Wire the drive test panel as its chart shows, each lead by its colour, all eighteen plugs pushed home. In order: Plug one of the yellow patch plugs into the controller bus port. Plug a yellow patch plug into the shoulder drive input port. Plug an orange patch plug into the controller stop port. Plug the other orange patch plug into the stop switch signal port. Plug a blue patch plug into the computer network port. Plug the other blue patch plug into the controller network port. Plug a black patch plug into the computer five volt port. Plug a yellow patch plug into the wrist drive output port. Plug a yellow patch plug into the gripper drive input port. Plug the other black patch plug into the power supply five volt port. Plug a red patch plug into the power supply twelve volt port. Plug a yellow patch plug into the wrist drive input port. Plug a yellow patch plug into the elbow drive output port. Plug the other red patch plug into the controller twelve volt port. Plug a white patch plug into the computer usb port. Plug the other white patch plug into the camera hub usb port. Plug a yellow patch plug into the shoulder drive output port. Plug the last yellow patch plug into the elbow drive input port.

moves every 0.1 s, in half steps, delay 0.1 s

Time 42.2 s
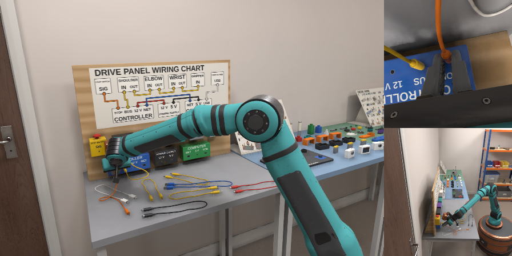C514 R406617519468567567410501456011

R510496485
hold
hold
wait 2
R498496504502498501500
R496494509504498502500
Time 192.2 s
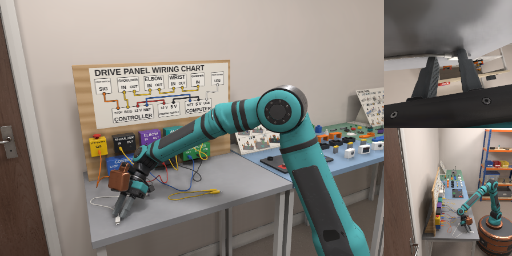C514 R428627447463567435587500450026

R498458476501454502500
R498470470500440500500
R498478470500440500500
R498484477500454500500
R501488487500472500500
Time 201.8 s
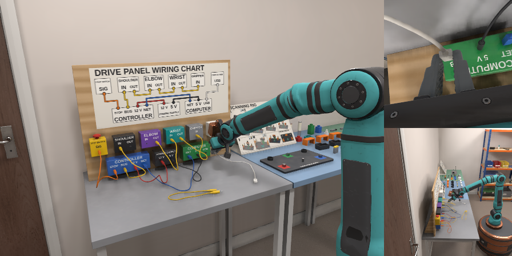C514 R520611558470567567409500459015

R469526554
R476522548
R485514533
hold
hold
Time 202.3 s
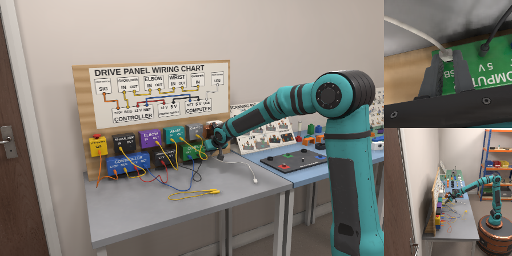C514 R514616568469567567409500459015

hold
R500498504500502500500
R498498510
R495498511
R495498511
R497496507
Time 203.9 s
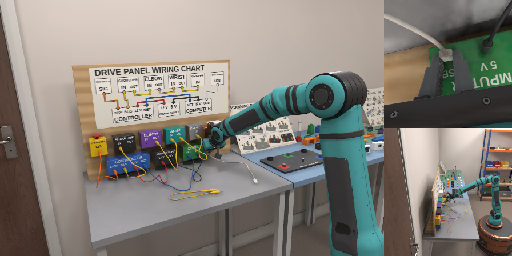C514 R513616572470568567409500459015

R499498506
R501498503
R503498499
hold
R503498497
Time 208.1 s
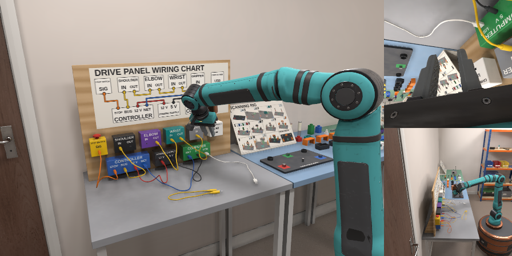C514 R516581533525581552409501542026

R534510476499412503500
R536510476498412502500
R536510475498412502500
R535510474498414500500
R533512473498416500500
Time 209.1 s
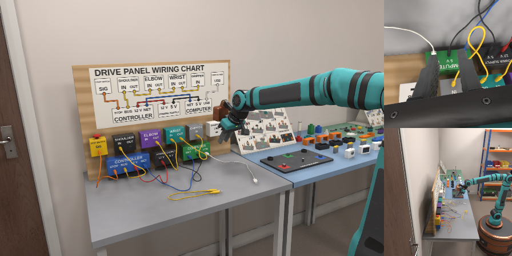C514 R529587524463583541426500433026

R534518478499412499500
R536520478499410498500
R537522476499410498500
R540524476499410498500
R541526475500412498500
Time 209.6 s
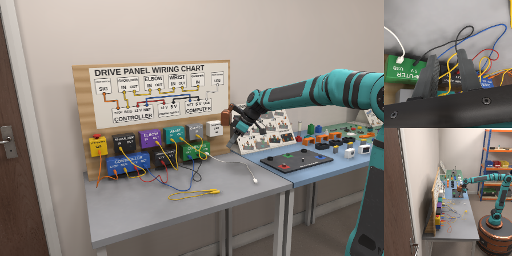C514 R536591520448584513476501403026

R543528475498412498500
R544528476498412496500
R547530478498410496500
R546530478499410496500
R549532478500410496500
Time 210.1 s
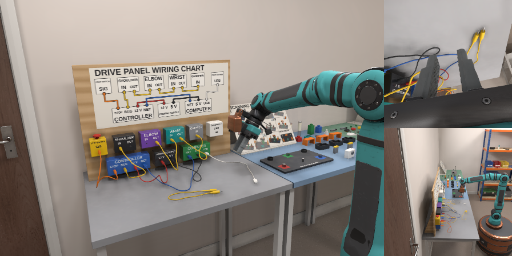C514 R544596516450585482536501407026

R550532479500412496500
R551534479501412496500
R553534480501410496500
R554536482500410497500
R552540484501412497500
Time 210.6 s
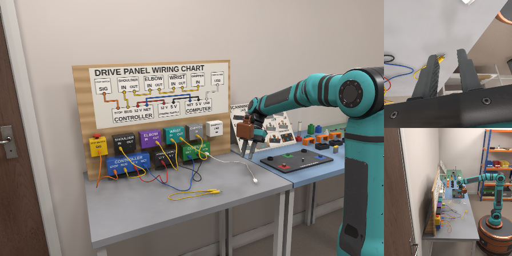C514 R554603512470586458583501444026

R547554487495422498500
R538568488489436498500
R524572490485458500500
R515568492484476499500
R508544495
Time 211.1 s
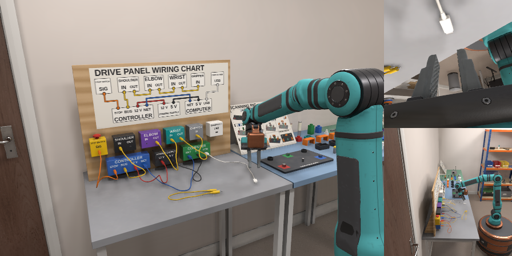C514 R562615509494584446600501490026

hold
R502506498498500500500
hold
hold
hold
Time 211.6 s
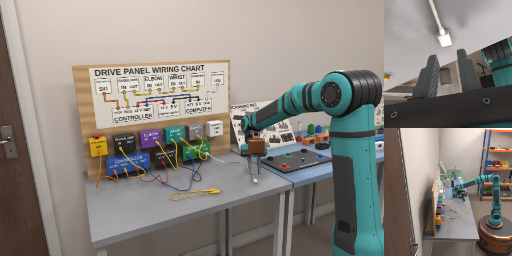C514 R563620509496581441600500495026

R500512498
R500528498
R500540496
R500542498
R500530498
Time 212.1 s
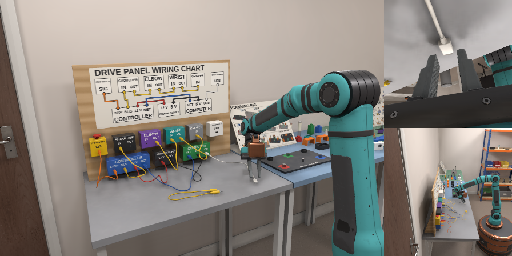C514 R563625509496581441600500494026

R500516498
hold
hold
R502498498500500498474
hold
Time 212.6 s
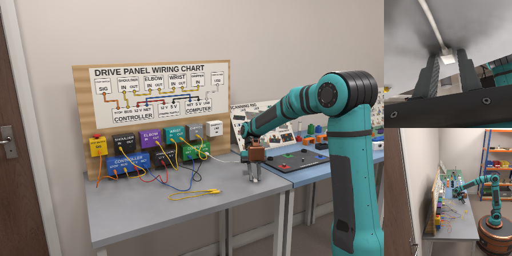C514 R563628509496581441600500494026

hold
hold
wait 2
R500476498
R498452500500502500500
R492422508500516500500
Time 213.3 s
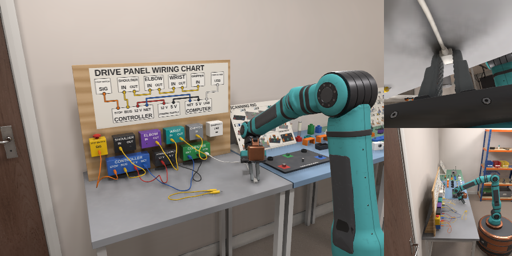C514 R563627509497581441600499494015

R485406519500532502500
R476410532500554502500
R469424542500570502500
R463440550500582500500
R462448555500586500500
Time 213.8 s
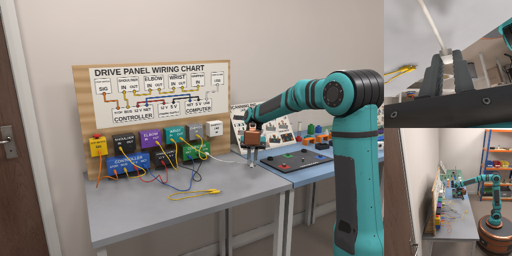C514 R559611514480581445594500466015

R461452556501588502500
R462454557501588502500
R463454558501588502500
R465456559501588501500
R466458560502588501500
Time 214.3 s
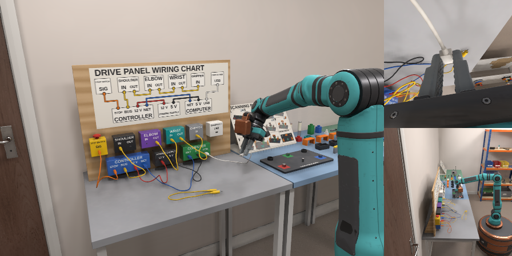C514 R551602525453581465558499419015

R468460562502588501500
R470462563502588501500
R471462562502588501500
R473464562504588501500
R475468562504588500500
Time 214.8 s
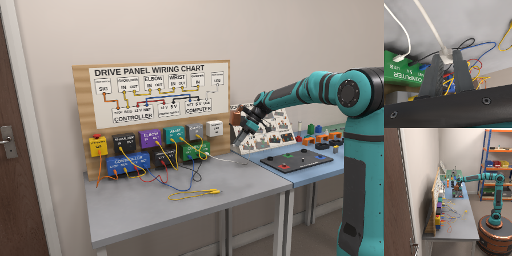C514 R545594538442581497503499400015

R476468563504588500500
R477470562502588500500
R478470562502588501500
R479472559503588501500
R480474558503586501500
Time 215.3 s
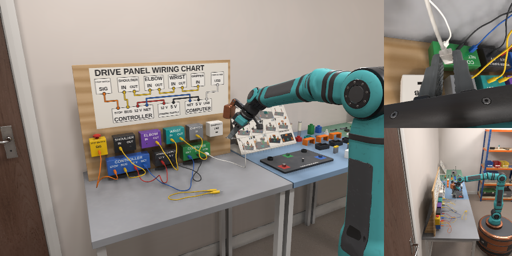C514 R540589551451581531445499416015

R480478560503582500500
R477486563503570500500
R473498566503554500500
R471510567503536499500
R472518565503520499500
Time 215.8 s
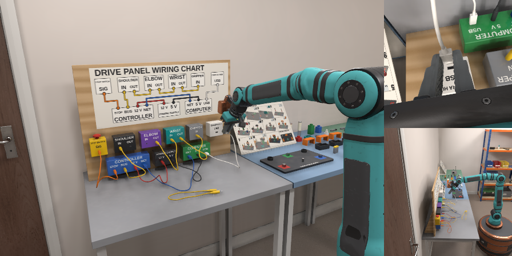C514 R536586563471581551412499452015

R475520557
R479518548
R486514531
R492506516
hold
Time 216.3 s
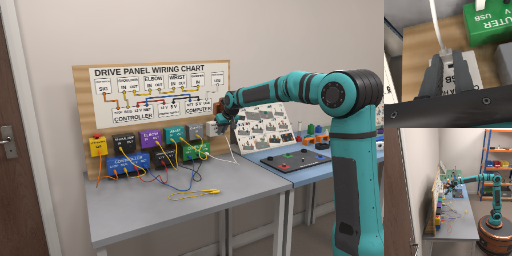C514 R531590573475581553409500458015

hold
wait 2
R497498505500502500500
R495496511
R492498516502504501500
R493498515
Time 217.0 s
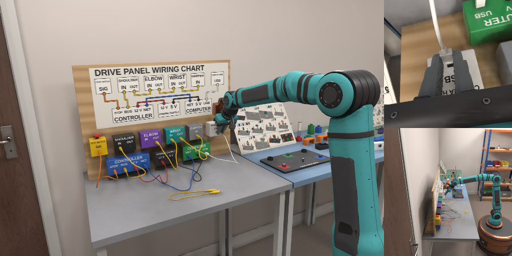C514 R530590575475581553409500458015

R494496513
R495496511
hold
hold
hold
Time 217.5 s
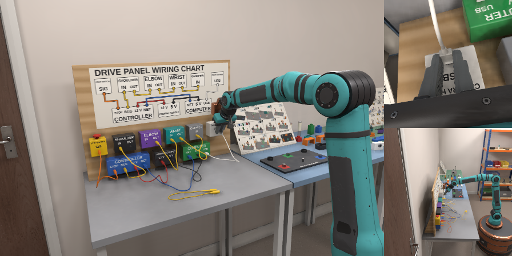C514 R529590577476581554409500459015

R497498507
R495498511
R493498515
R493498516
R493498515
hold
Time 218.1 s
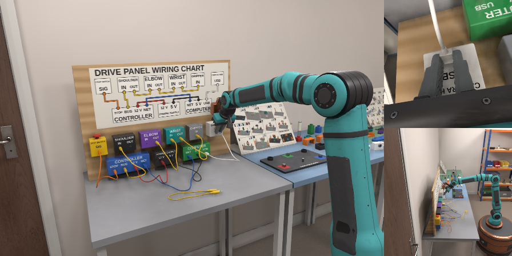C514 R529590579476581554409500459015

R498498505
R499498502
R501498498
hold
hold
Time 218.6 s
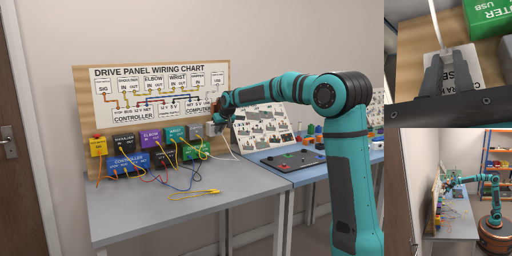C514 R529590579476581554409500459015

hold
R501498498500500500515
R501498498500500500511
hold
hold
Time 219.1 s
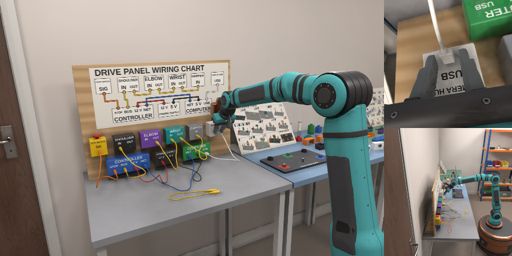C514 R528590579476581554409500459030

R507488490
R512476477
R521464453502504501496
R529458421502508501500
R534464395502516501500
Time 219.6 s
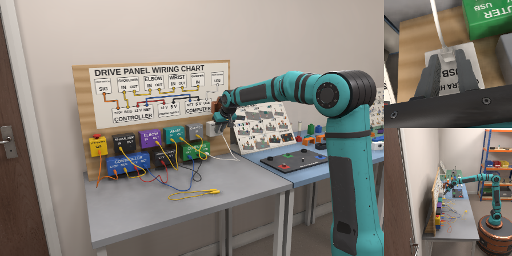C514 R530588576476581554409500460022

R536478376502522501500
R535492370502528501500
R534502367504530501500
R533504366504534501500
R530506363504536499500
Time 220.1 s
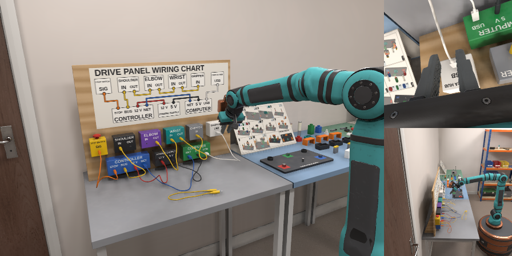C514 R536584553484579559404500473022

R520510367504544499500
R505514377504554499500
R488518396506564499500
R470524415508574498500
R459528428510580498500
